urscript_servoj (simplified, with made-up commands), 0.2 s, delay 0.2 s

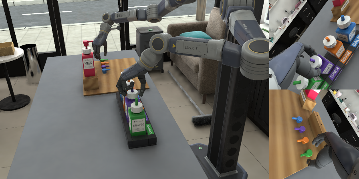R joints 68 63 -70 37 96 -74 -85, 495 -525 57, 0 0 -100, 74 68 0, 53, tips 15 13 124, 24 81 125, 6 81 125, -10 40 66, -22 39 59. L joints 66 72 -97 109 60 -54 19, 475 189 152, -1 0 -100, -87 48 1, 48, tips 15 -15 124, 24 -78 126, 7 -79 125, -10 -40 65, -21 -39 59. Torso joints 647. Base. Camera 683 1043 627, -22 -86 -46, -96 26 -3
right: servoj([1.1901, 1.1066, -1.2139, 0.6428, 1.6741, -1.2849, -1.4820])
right: rq_move(114)
right: set_thumb([0.015, 0.013, 0.124])
right: set_index([0.024, 0.081, 0.125])
right: set_middle([0.006, 0.081, 0.125])
right: set_ring([-0.010, 0.040, 0.066])
right: set_little([-0.022, 0.039, 0.059])
left: servoj([1.1484, 1.2596, -1.6919, 1.8976, 1.0432, -0.9466, 0.3281])
left: rq_move(127)
left: set_thumb([0.015, -0.015, 0.124])
left: set_index([0.024, -0.078, 0.126])
left: set_middle([0.007, -0.079, 0.125])
left: set_ring([-0.010, -0.040, 0.065])
left: set_little([-0.021, -0.039, 0.059])
set_torso([0.647])
set_base([0.000, 0.000, 0.0000])

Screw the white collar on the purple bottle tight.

right: servoj([1.1885, 1.1067, -1.2135, 0.6396, 1.6746, -1.2846, -1.4837])
right: set_index([0.024, 0.080, 0.125])
right: set_little([-0.021, 0.039, 0.059])
left: servoj([0.9401, 1.0892, -1.6226, 1.9806, 0.4927, -1.5100, 1.2518])
left: rq_move(126)
left: set_thumb([0.015, -0.016, 0.124])
left: set_index([0.024, -0.079, 0.126])
left: set_ring([-0.010, -0.040, 0.066])
